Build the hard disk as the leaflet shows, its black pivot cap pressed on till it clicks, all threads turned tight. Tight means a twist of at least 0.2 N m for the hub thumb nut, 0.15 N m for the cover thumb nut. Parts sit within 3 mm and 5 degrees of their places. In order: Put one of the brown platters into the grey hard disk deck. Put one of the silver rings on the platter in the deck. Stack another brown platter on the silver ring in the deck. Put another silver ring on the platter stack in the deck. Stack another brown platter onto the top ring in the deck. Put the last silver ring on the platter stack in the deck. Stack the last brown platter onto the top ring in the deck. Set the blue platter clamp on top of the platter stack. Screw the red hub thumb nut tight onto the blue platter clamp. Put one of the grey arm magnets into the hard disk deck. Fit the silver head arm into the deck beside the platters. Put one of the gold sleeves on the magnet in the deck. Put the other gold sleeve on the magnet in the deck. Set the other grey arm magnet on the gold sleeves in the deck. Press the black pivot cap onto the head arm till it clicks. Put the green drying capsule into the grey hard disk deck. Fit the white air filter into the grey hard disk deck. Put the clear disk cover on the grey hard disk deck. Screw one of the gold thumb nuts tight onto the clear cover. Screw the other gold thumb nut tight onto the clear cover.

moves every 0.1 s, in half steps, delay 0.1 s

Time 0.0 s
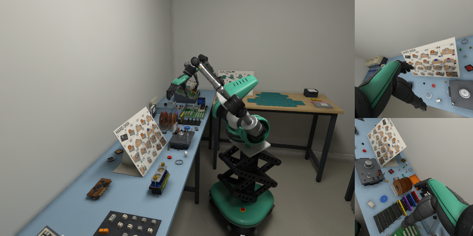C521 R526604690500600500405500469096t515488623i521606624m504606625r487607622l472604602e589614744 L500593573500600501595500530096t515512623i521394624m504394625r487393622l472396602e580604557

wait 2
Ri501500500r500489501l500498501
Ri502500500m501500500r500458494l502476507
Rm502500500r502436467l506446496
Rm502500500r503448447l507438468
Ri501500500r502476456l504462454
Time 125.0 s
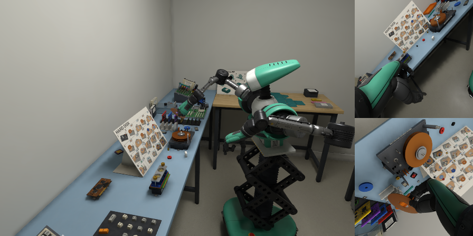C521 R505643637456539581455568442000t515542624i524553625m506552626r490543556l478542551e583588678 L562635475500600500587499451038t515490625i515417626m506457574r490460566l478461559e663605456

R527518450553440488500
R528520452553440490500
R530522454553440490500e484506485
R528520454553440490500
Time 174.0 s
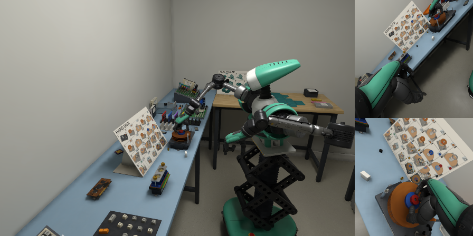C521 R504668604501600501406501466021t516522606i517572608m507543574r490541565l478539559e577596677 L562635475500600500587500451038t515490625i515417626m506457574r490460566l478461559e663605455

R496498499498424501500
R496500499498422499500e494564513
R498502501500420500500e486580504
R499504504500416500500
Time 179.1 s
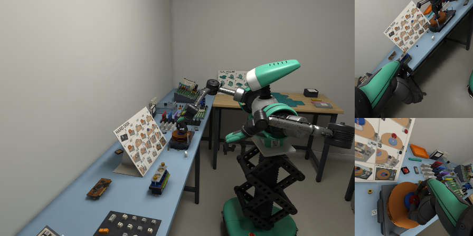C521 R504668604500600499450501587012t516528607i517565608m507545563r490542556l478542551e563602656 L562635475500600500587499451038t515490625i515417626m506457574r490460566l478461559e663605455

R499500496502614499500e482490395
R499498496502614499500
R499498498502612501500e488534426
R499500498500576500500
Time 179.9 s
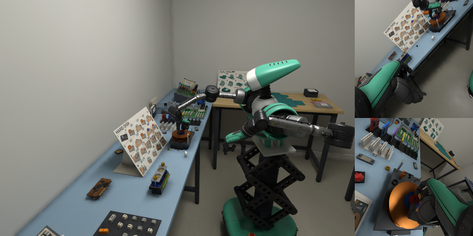C521 R505668604500600500553500585012t516528606i517565608m507545563r490542556l478542551e557607630 L562635475500600500587500451038t515490625i515417626m506457574r490460566l478461559e663605455

R498500499500490500500t501502499i501497499
R498500499499452502500t500499500i500500501r500499500
R498498501499412502500i500501500r500499500
R499500502500392500500t499497500i500501500e515452563
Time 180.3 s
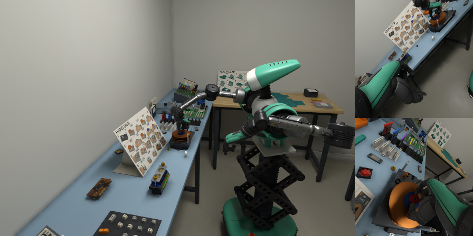C521 R504668604500600500532500595013t517528606i517567609m507545563r490542556l478542551e558606632 L562635475500600500587500451038t515490625i515417626m506457574r490460566l478461559e663605455

R499500502501386498500t499497500i500502499
R499500502501386498500t499495500i499505500m500500501r500500501e526460576
R500498500500388500500i499506500m500499505r500499504l500500503
R500498500500388500500t500498500i499505500m500498507r500499503l501498505e537476588
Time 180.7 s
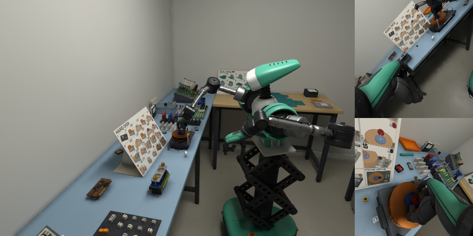C521 R504668604500600500451500587019t516523606i517570608m507545563r490542557l478542551e562596647 L562635475500600500587500451038t515490625i515417626m506457574r490460566l478461559e663605455

R500500500498388499500i500501499m500498508r500499506l500499503
R499500502498388499500t501500500m500500506l501498505
R499498502498388501500m500501504r500499503e548510587
R499498502499394502500i500499500m500501503r500500502
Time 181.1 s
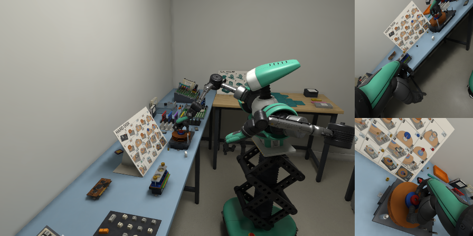C521 R504668604501600500403501522021t516522606i517573607m507543572r490540563l479540557e570595666 L562635475500600500587500451038t515490625i515417626m506457574r490460566l478461559e663605455

R498498501499400502500r500500502l500500502
R498500501498408499500
R496500501498418499500r500500502
R496500501498426499500
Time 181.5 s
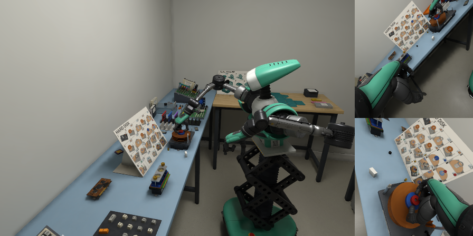C521 R504668604500600501412501452021t517522606i517572607m507544574r490540565l479539560e578599679 L562635475500600500587500451038t515490625i515417626m506457574r490460566l478461559e663605455

R496498501498424499500e495558511
R498500501500420500500
R499502502500416500500
R498500499500404500500
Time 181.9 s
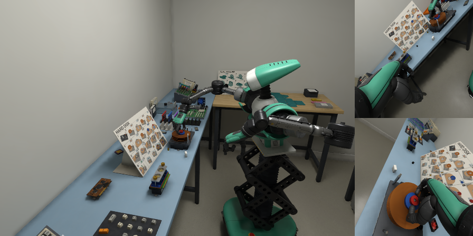C521 R503668604500600501452501412021t517522606i517572607m507544574r490540566l479539560e577609681 L562635475500600500587500451038t515490625i515417626m506457574r490460566l478461559e663605455

R498500499500392500500
R499502498500386500500e443524415
R501502496500386500500
R501500496500386500500
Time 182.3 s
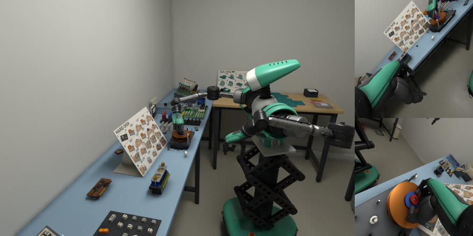C521 R503668604500600500529500404021t517522606i517572607m507544574r490540566l479539560e567617669 L562635475500600500587499451038t515490625i515417626m506457574r490460566l478461559e663605455

R502500499502394499500
R502498499502432499500
hold
hold
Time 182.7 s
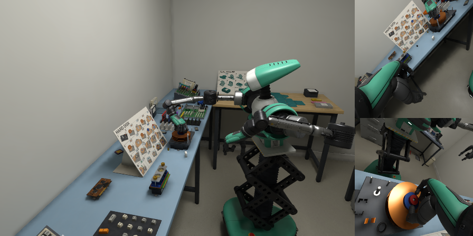C521 R504668603501600499578499438021t517522606i517572607m507544574r490540566l479539560e558619646 L562635475500600500587499451038t515490625i515417626m506457574r490460566l478461559e663605455

R499498504502500501500
hold
R500500500
hold
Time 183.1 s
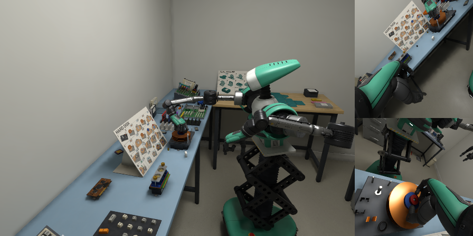C521 R504668603500600499579499438021t517522606i517572607m507544574r490540566l479539560e558619645 L562635475500600500587499451038t515490625i515417626m506457574r490460566l478461559e663605455

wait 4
R499498502
hold
hold
hold
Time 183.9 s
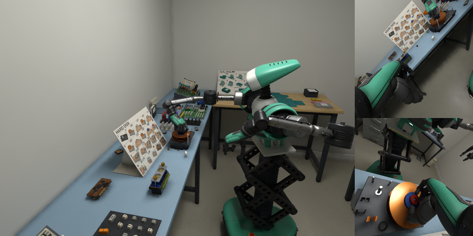C521 R503668604500600500579500438021t517522606i517572607m507544574r490540566l479539560e558619645 L562635475500600500587500451038t515490625i515417626m506457574r490460566l478461559e663605455

Rt500505500i500495500
hold
hold
Ri501495500
hold
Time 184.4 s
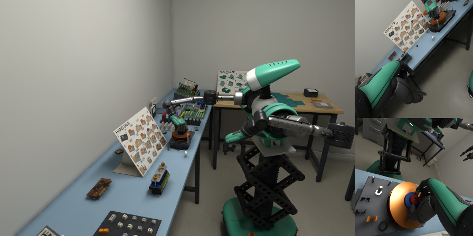C521 R503668603500600500579500438014t517527607i517567608m507544574r490540566l479539560e558619645 L562635475500600500587500451038t515490625i515417626m506457574r490460566l478461559e663605455

Ri500501500
Rt500500499i500498499m500500499l500500499
Rt500503498i500496498m500500497r500500497l500500497
Rt501505498i501493497l501500497
Rm500500497r500500497
R499500502500524500500t501506498i502492497m500500497r500500497l501501498e508492531
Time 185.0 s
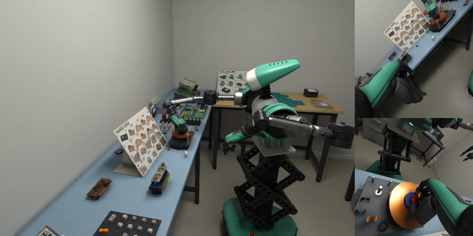C521 R504668603500600500579500438012t517527606i517565607m507544572r490540563l479539557e558619645 L562635475500600500587500451038t515490625i515417626m506457574r490460566l478461559e663605455

R499500502501568502500m500500497l500500498
R499500504499602502500m500500497r500500497l500500498
R501500504498614499500i500492498m500500497r500500497l500500498e552492621
R501500504498614499500m500500497l500501498
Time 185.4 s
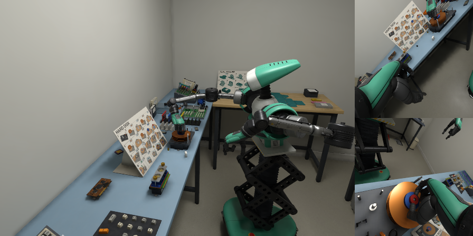C521 R503668604500600501536501407012t517528606i518565607m507544568r491540560l479540555e563618660 L562635475500600500587500451038t515490625i515417626m506457574r490460566l478461559e663605455

R501500502498614499500m500500497r500501497l500501498
R501498502498608501500e552460565
R502498501498594501500m500501497l500501498
R502498501498584501500r499501499e527446520
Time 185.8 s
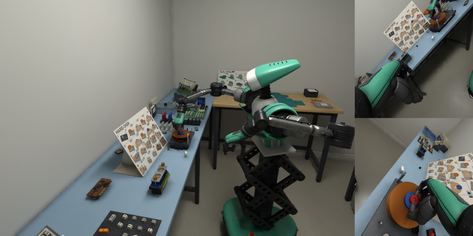C521 R503668604500600501459501409012t517528606i517565608m507544565r491541557l479541552e574612678 L562635475500600500587500451038t515490625i515417626m506457574r490460566l478461559e663605455

R502500501500580500500
R502500499500580500500
R502500499500580500500r500502499e497492497
R502500499500586500500e484520489 Le504498501
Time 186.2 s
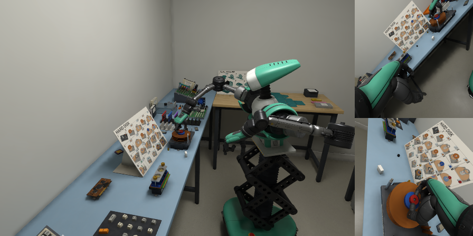C521 R503668605500600500415500448012t517528606i517565608m507545563r490541557l478541551e578602681 L562635475500600500587500451038t515490625i515417626m506457574r490460566l478461559e663605455

R502500499500596500500
R502500499502604501500
R502500499502610501500
R501500498502614499500e447494416
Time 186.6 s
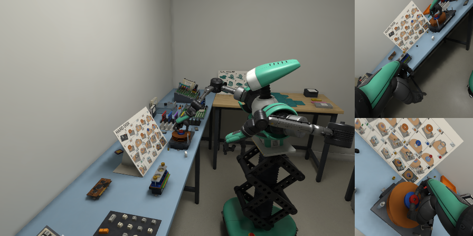C521 R504668605500600499401500517012t517528606i517565608m507545563r490543556l478541551e573604675 L562635475500600500587499451038t515490625i515417626m506457574r490460566l478461559e663605456

R501500498502616499500e449490402
R501500498502616499500e457490398
R501500498502614501500
R501500498502614499500e473504405
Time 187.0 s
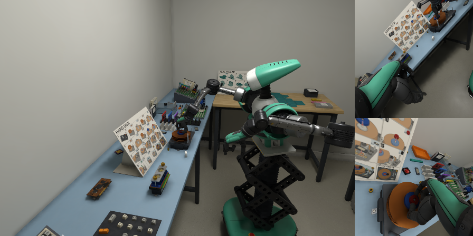C521 R504668604500600500447500585012t517528606i517565608m507545563r490543556l478541551e563602656 L562635475500600500587500451038t515490625i515417626m506457574r490460566l478461559e663604455

R500500500501614498500e481492401
R498500499501614498500e487506409
R498500499501614498500
R500500500501586498500
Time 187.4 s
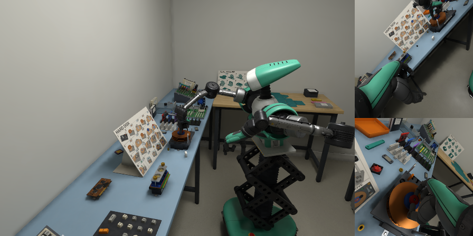C521 R504668604500600500527500596012t517528606i517565609m507545563r490543556l478541551e559603637 L562635475500600500587500451038t515490625i515417626m506457574r490460566l478461559e663605455

R500500500500540500500
R499500502500510500500
hold
Rt501505498i502492496
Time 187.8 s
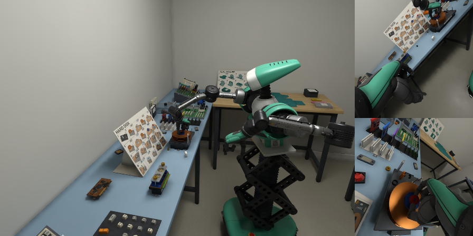C521 R504668604500600500553500585012t517528606i517565609m507545563r490543556l478541551e557608631 L562635475500600500587500451038t515490625i515417626m506457574r490460566l478461559e663604455

Rt501503499i501496498
R499502502498498499500t500499500i500500501
R499502502498470499500i500501500
R499502502500426500500t500498500i500502500e508462538
R499502502501398498500t500498500i500503500
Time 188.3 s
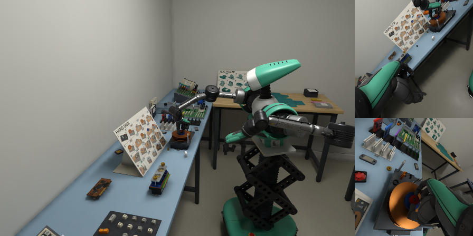C521 R504668604499600500546500589014t517527607i517566609m507545563r490543556l478541551e558607632 L562635475500600500587500451038t515490625i515417626m506457574r490460566l478461559e663604455

R501500502501390498500t499496500i499504500
R501500502498388499500t499494501i499507500m500499505r500499502l501498502e524460576 Le500502500
R500500500498388499500t500496500m500498507r500498506l500498505
R500500500500388500500t500499500m500499508r500499504l501498505
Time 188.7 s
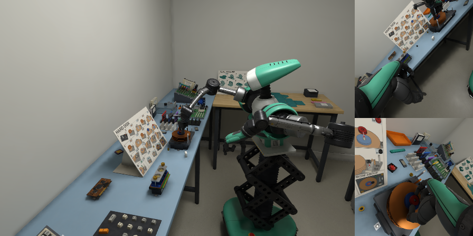C521 R504668604500600500469500595020t516523607i517570608m507545564r490543556l478541551e561597646 L562635475500600500587500451038t515490625i515417626m506457574r490460566l478461559e663604455

R500500500500388500500m500500506r500499503l500499503e538488590
R500500500500388500500m500500504r500498504l500500502
R500500500498388499500m500500503l500500502e549506591
R500500500498392499500
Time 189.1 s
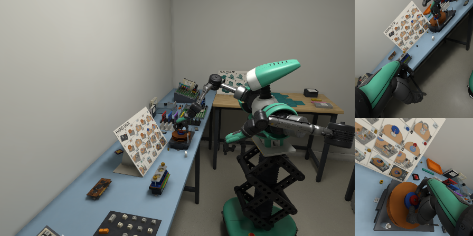C521 R504668605500600501409500541022t516521607i517574608m507543572r490540562l478539556e569595664 L562635475500600500587500451038t515490625i515417626m506457574r490460566l478461559e663605455

R500500500498398499500i500499500r500500502l501500502
R498500499498418501500i500498500e529518544
R498500501498456501500r500501501l500500502
Rr500501501l500500501
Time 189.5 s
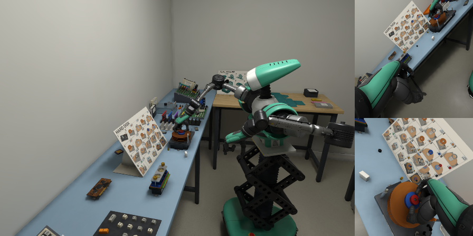C521 R504668604500600500405500470022t516522607i517573608m507543574r490539565l479539559e577598678 L562635475500600500587500451038t515490625i515417626m506457574r490460566l478461559e663605455

hold
hold
hold
R499500504
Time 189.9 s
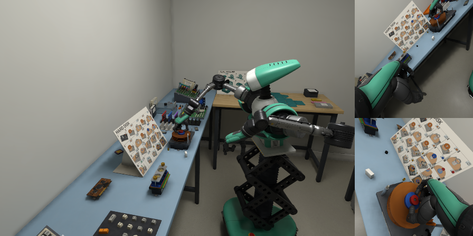C521 R504668604500600500407500464021t516522607i517572608m507543574r490540566l479539560e578598679 L562635475500600500587500451038t515490625i515417626m506457574r490460566l478461559e663605455

hold
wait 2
Rt501505500i501495500
hold
R499498502i501495500
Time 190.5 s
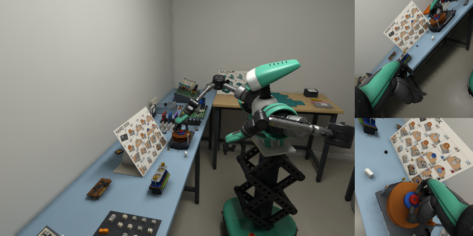C521 R503668605500600500407500464020t516522607i517571608m507543574r490540566l479539560e578598679 L562635475500600500587500451038t515490625i515417626m506457574r490460566l478461559e663605456

Ri500495500
Rt500501500i500495500
R500500500t500501498i501496498
Rt501511495i503488493m500500498r500500497l500500498
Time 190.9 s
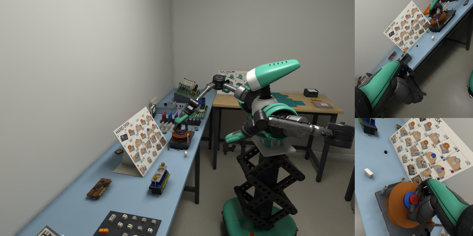C521 R503668605500600500407500464013t517526607i517565609m507543574r490540566l479539560e578598679 L562635475500600500587500451038t515490625i515417626m506457574r490460566l478461559e663605456

Rt502520490i504481488m500500497l501500497
R502498499500522500500t502522490i504480487m500500497r500500497e495504496
R502498499501562498500t503523489i504477487m500500497r500500497l501501497
R502498501501592498500i504477486m500500497r500500497
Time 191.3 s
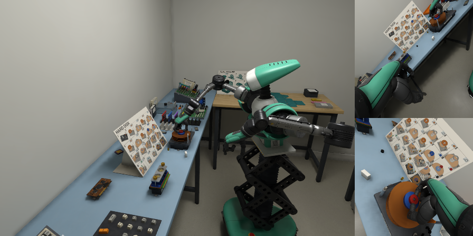C521 R503668605500600500403500476011t517528606i518565607m507543571r490540563l479539557e577599678 L562635475500600500587499451038t515490625i515417626m506457574r490460566l478461559e663605456

R502500501502606501500t503523488m500500497r500500497l500500498
R500500500502612501500m500500497r500500497l500500498
R500500500502614501500e453496411
R498500499502614501500t504524487m500500497r500501497l500501498
